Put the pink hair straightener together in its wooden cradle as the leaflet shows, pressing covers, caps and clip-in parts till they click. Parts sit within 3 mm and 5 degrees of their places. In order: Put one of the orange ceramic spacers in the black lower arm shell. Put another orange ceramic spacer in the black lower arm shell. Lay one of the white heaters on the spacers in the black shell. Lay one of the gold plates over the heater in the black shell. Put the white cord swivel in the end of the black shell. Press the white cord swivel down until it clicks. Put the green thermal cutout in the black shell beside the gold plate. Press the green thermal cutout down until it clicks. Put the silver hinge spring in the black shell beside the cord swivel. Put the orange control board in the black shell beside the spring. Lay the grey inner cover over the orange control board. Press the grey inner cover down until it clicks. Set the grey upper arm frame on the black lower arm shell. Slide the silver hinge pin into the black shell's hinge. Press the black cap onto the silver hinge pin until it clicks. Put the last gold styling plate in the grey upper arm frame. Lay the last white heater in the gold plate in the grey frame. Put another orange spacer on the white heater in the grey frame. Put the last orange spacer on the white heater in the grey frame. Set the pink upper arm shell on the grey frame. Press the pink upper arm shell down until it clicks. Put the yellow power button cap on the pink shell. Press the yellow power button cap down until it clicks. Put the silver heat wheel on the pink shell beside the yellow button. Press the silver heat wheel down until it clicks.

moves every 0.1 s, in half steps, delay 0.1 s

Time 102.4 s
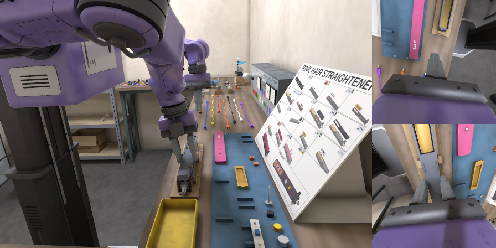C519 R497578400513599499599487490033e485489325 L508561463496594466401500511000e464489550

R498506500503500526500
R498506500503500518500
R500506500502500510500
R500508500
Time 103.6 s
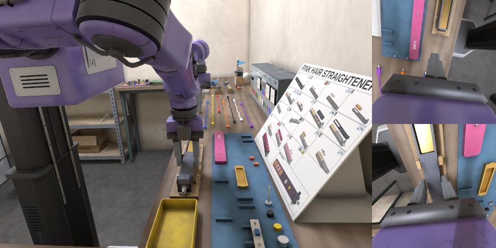C519 R497581400500600500599500490038e485491325 L508561463496594466401500511000e464489550

R504458500504516494500
R510454494509526488500
R515462489513536485500
R523474481515540481500
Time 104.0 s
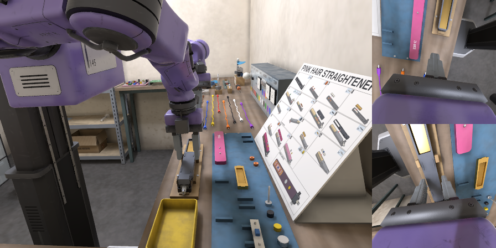C519 R498575400504600503598496480038e483489322 L508561463496594466401500511000e464489550

R529480475517542481500
R536484468517542481500
R540486464515542481480
R544490456515544481500
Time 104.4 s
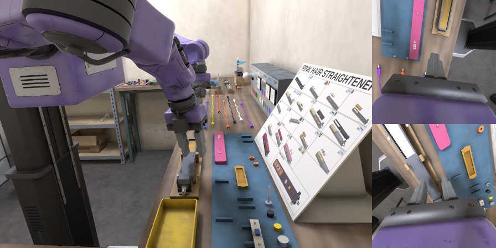C519 R502572396517598510590489457038e477489314 L508561463496594466401500511000e464489550

R546492452515544481500
R551494446515544479500
R553494444515542479500
R555496442515542479500
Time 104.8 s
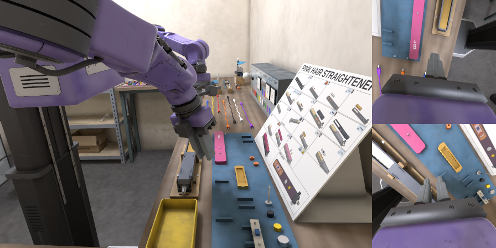C519 R510570388530595512575484435018e470491307 L508561463496594466401500511000e464489550

R555500440517542481500e450524466
R555502440517544481500
R555504440515544479500
R553504440515544479500
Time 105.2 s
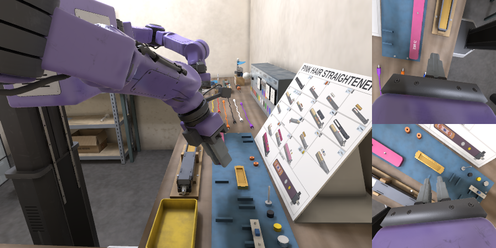C519 R520570379543589512555484418018e462494301 L508561463496594466401500511000e464489550

R551506444515542479500
R549508446515542481500
R544510450515542481500
R540510454515544479500
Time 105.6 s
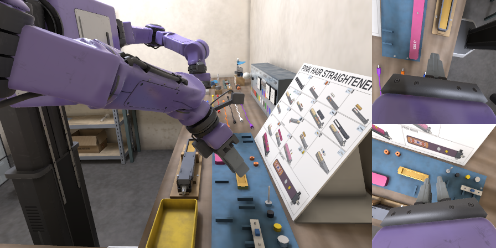C519 R528572369556583507531487406018e457497298 L508561463496594466401500511000e464489550

R534512460517544479500
R530514465517544479500
R523516473515542481500
R515520483513536483500
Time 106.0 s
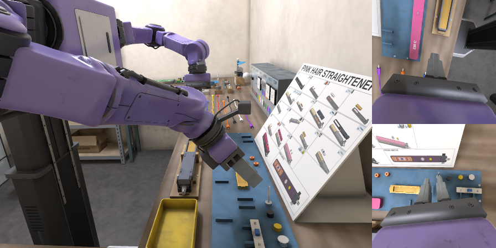C519 R534574363565576499506494400018e456500298 L508561463496594466401500511000e464489550

R508524490511528486500
R504520496506518490500
hold
hold
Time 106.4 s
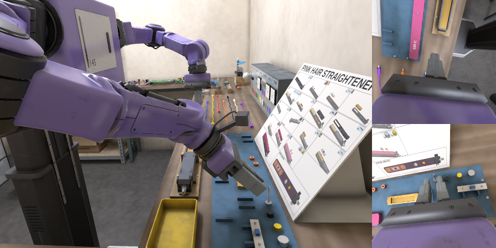C519 R535577361570571493490500401018e457504299 L508561463496594466401500511000e464489550

hold
hold
R502508498
R504516494500498502500
R510532494
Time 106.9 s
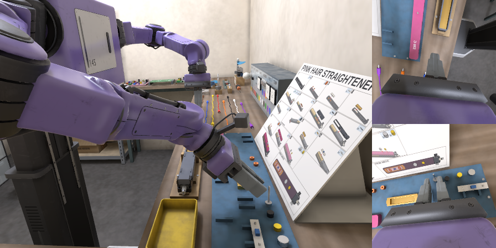C519 R536578361570571492489500401018e457504300 L508561463496594466401500511000e464489550

R514540495
R514534497
R508522498
hold
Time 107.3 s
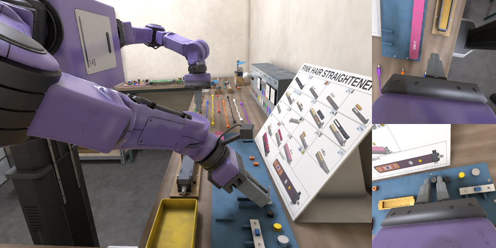C519 R538584360570571493490500400018e459506301 L508561463496594466401500511000e464489550

hold
R500500500
R500500500500500500482
hold
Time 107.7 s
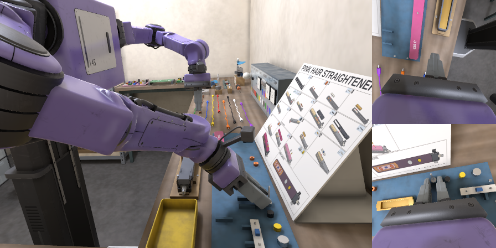C519 R538584360570571493490500400017e459507301 L508561463496594466401500511000e464489550

hold
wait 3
R496486502501500512500
R490474504503500526500
R478464507504500538500
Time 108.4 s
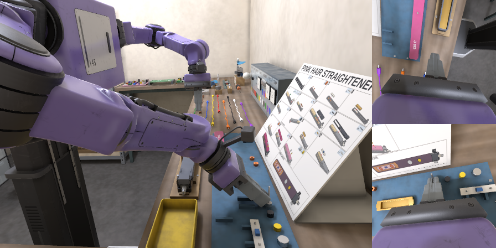C519 R538583360568573493490500400002e459505301 L508561463496594466401500511000e464489550

R465464510506500544500e506466496
R451466516506500548500e504472496
R441468521506500550500e508470498
R431470525506500552500e510472500
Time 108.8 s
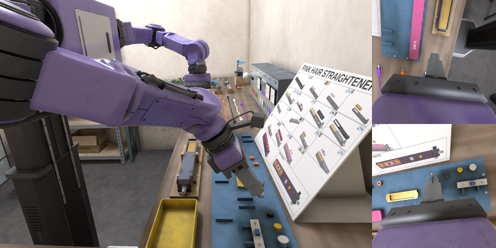C519 R533578362551586495490500401001e460501300 L508561463496594466401500511000e464489550

R423472526506500552500
R417474528506500552500
R413474530506500552500
R409476530506500552500
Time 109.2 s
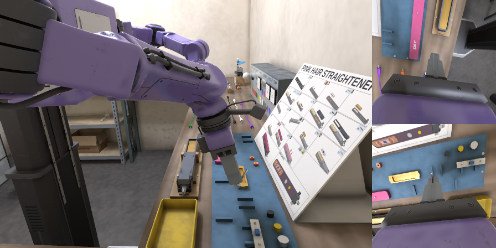C519 R521574365525597497490500401002e461496301 L508561463496594466401500511000e464489550

R404480532506500552500
R404482532506500552500
R406486532506500552500
R409490530506500552500
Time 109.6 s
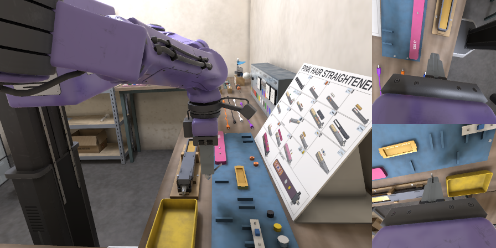C519 R506570370496600501490500401002e463494302 L508561463496594466401500511000e464489550

R413494528506500550500
R417498526506500550500
R423502524506500550500
R431508521506500552500e519528519
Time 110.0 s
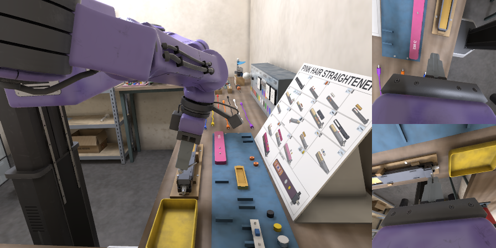C519 R492569375468595503490500401002e466495304 L508561463496594466401500511000e464489550

R441512519506500550500
R453518514506500550500
R465524512506500548500
R478538507504500536500
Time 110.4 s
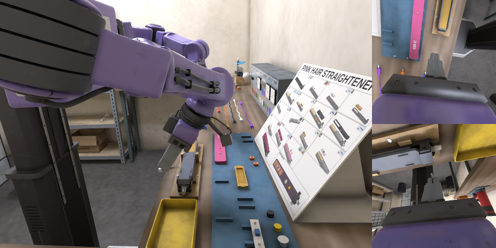C519 R481570378443582506490500401002e470499308 L508561463496594466401500511000e464489550

R488546503503500522500
R500536500
R506522498
R508508498
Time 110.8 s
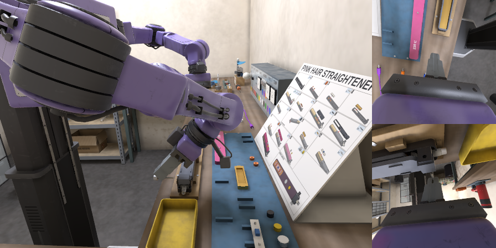C519 R479577379430571507490500401002e473504312 L508561463496594466401500511000e464489550

R506502498500500500500
R502500500
hold
hold
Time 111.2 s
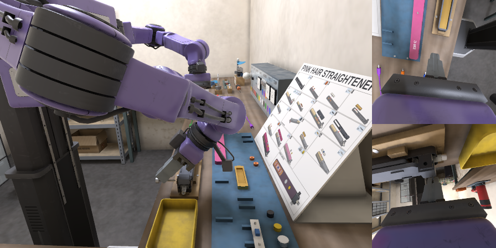C519 R480578379430571508490501401003e473504313 L508561463496594466401500511000e464489550

R500498500
R502498502500502500500
R508498500
R512500501
R516500499
R516500499
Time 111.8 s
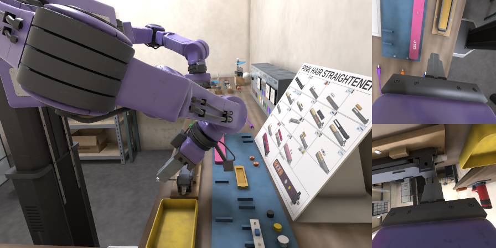C519 R481577379430571508489501401003e474504313 L508561463496594466401500511000e464489550

hold
hold
hold
hold
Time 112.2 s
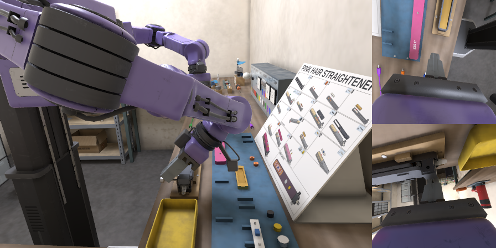C519 R483577379430570508489500401003e475504314 L508561463496594466401500511000e464489550

R512498499
R520498497
R520498497
R512500499
hold
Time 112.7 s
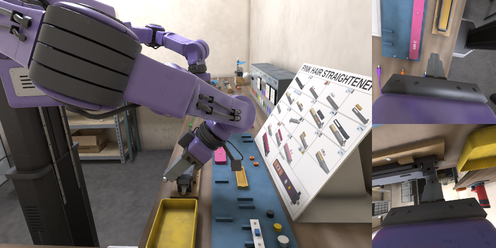C519 R485577378430570508489501401003e476504315 L508561463496594466401500511000e464489550

hold
hold
R500500500500500500510
hold
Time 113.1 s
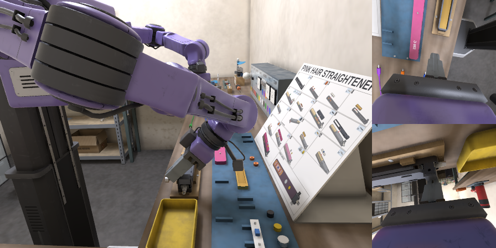C519 R486577378430571508489501401005e476504315 L508561463496594466401500511000e464489550

hold
hold
R498494500
R496484500
R496474500498500494500
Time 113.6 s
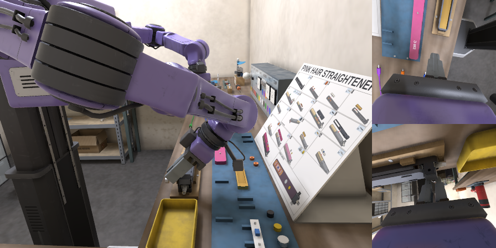C519 R486577378430571508489501401013e476504315 L508561463496594466401500511000e464489550

R502470498497500482500
R514472495495500470500
R527480489496500460500
R537486484496500456500
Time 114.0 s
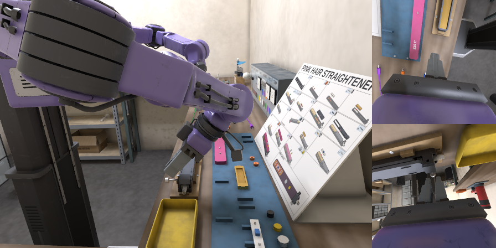C519 R486573378435576507489500401013e474501312 L508561463496594466401500511000e464489550

R547492478494500452500
R555494473494500452515
R564496469494500452500
R570498465494500452500
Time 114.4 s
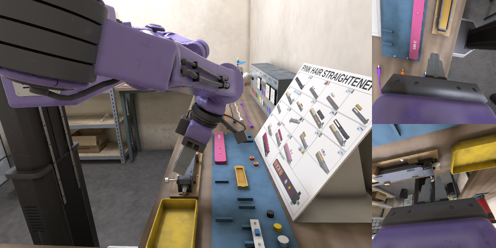C519 R493571375457590505489500401018e470496307 L508561463496594466401500511000e464489550

R576500463494500452500e471496477
R578502460494500452500e471500479
R582504458494500452500e473502481
R582504458494500452500e475500483
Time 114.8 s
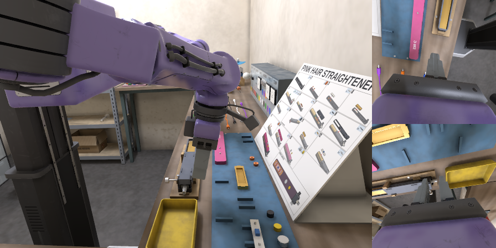C519 R505571369483599502489500401028e465495303 L508561463496594466401500511000e464489550

R584504458494500450500e475498483
R582506458494500450500e475504485
R582508458494500450500
R578510460494500452500
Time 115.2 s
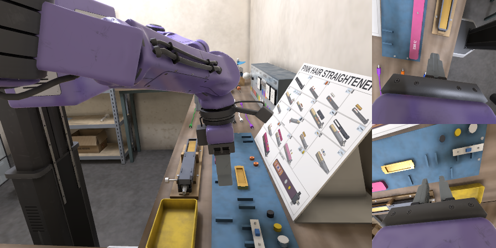C519 R519572362511599499489500401028e461495300 L508561463496594466401500511000e464489550

R574510461492500452500
R568512465492500452500
R561510471494500450500
R553512474494500450500
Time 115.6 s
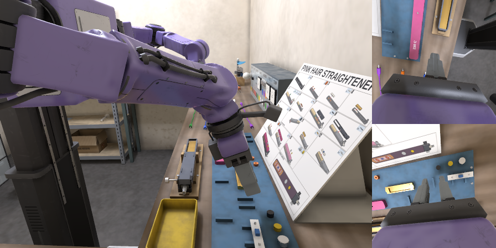C519 R531574356538593496489500401028e458497299 L508561463496594466401500511000e464489550

R543512480494500450500
R531516485494498456500
R520522493496498462500
R510522496497498474500
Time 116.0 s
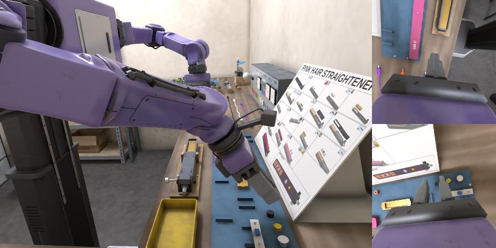C519 R539576352561579493489500401028e455500298 L508561463496594466401500511000e464489550

R504516500499500484500
hold
hold
hold
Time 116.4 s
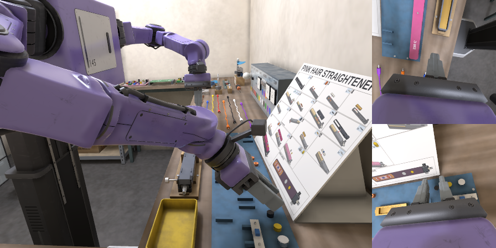C519 R541578352570571493490500401028e454503298 L508561463496594466401500511000e464489550

hold
R498506496
R496516494
R496528494500500502500
R498534498
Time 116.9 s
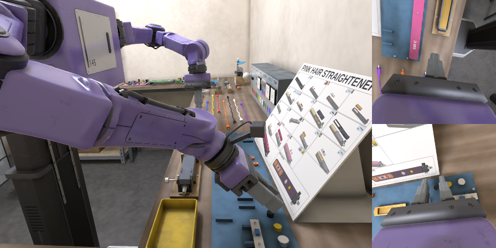C519 R540579352570571492489500401028e454503298 L508561463496594466401500511000e464489550

R500528500
hold
R500508500
hold
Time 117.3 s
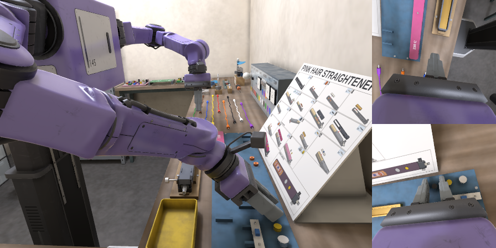C519 R540584351570571492489500401028e455505299 L508561463496594466401500511000e464489550

hold
R500500500500500500472
hold
hold
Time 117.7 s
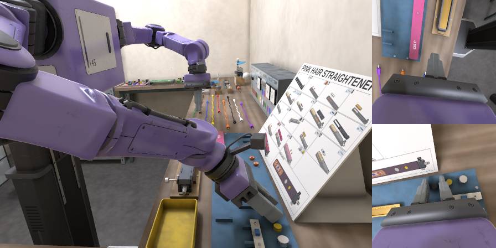C519 R540585351570571492489500401022e455505299 L508561463496594466401500511000e464489550

hold
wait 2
R496494502501500514500
R490490506505500530500
R481486511506500542500
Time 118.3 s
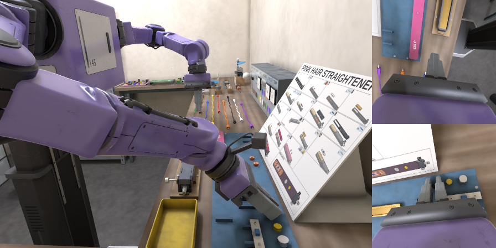C519 R540584351567573493489500401013e455505299 L508561463496594466401500511000e464489550

R475486517506500548500 L496500494
R469484521506500548500 L486502461
R465484524506500548500e526480511 L472504423e553508470
R461484528506500548500e527484515 L459508388e582512454
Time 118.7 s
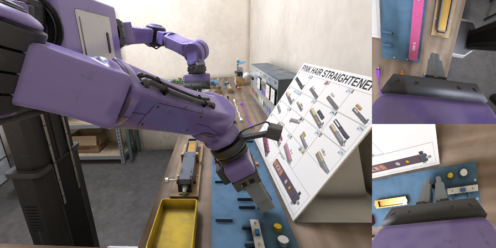C519 R536582354546589495489500401013e458500299 L507561460496594466401500511000e465489549

R456484532506500550500 L452510372e593516434
R452484536506500550500 L448510365
R450484538506500550500 L448512363
R448486540506500548500 L448512363
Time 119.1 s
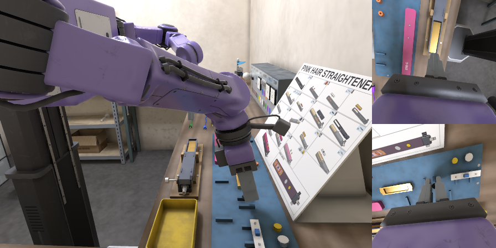C519 R529579359520598498489500401013e463497302 L500563440496594466401500511000e480491540

R448486540506500548500 L448514363
R448488540506500548500 L448516363e578532375
R448488540506500548500 L448518363
R450490540506500548500 L448520363
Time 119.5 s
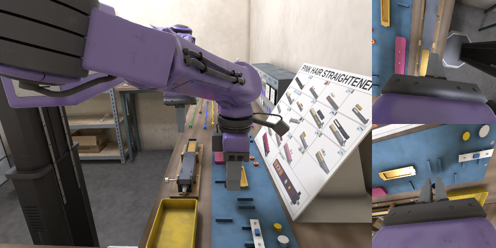C519 R520577365493600501490500401013e469495306 L492565418496594467401500511000e495494521

R450490538506500550500 L448522363
R452492534506500550500 L448526365
R456492532506500548500 L450534368
R461496528506500548500 L454546378
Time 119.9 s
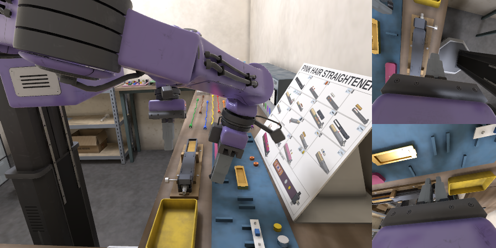C519 R512576371465594503490500401013e475496312 L483569396496594467401500511000e503500497

R465498524506500548500 L459556392
R469500521506500548500 L473564427
R475502517506500546500 L486562461
R483514511504502538500 L497546488
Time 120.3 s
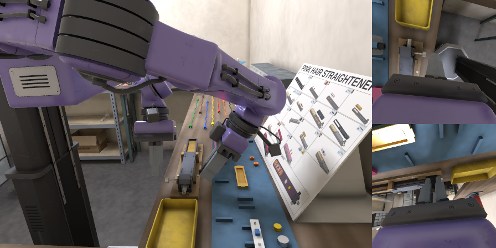C519 R506575375441581506490500401013e481498319 L477578379496594466401500511000e503507477

R490522508503502526500 L500526498
R496522504501500514500
R498512500
hold
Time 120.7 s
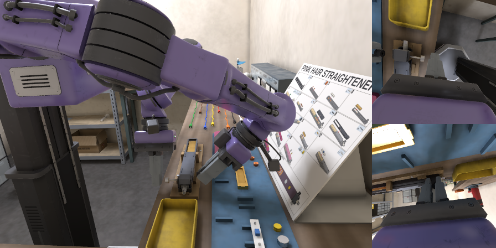C519 R505578376430571508489500401013e484501326 L477583379496594466401500511000e502510475

hold
hold
hold
L506500500
R500500500 L512498499
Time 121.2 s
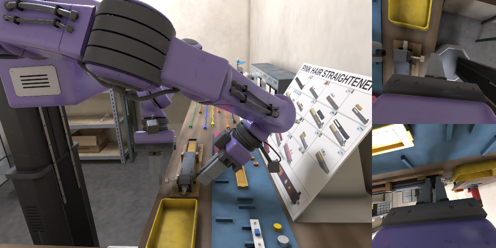C519 R505579376430571508490500401013e484501326 L477583379496594466401500511000e502510475

L518498497
L522498497
L526500497
L528498497
